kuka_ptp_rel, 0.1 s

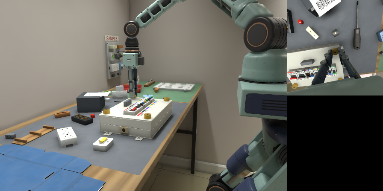R joints 43 48 47 98 -42 54 -165, 541 -87 874, 0 0 -100, 10 -100 0, 23. Torso joints 340. Base. Camera 140 797 1093, 36 -90 -23, -93 -36 -2

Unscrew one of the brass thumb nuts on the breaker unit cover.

GRIP(12.2)
